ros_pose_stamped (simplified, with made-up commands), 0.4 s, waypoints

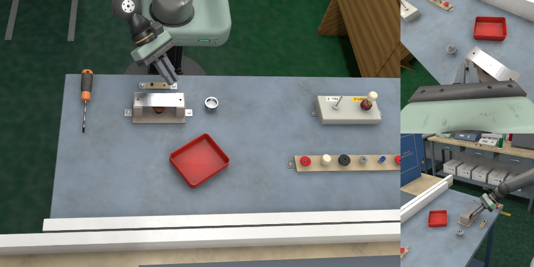R 502 -27 90, 54 53 -65, 70 -71 0, 8. Base. Camera 1269 -106 1067, -51 13 -85, 7 99 10
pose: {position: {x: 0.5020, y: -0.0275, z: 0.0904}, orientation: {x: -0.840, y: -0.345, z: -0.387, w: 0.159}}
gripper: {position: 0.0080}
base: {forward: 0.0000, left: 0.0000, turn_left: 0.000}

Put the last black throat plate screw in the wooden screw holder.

pose: {position: {x: 0.4608, y: -0.0435, z: 0.0475}, orientation: {x: -0.840, y: -0.346, z: -0.386, w: 0.160}}
gripper: {position: 0.0000}
base: {forward: 0.0002, left: 0.0000, turn_left: 0.000}
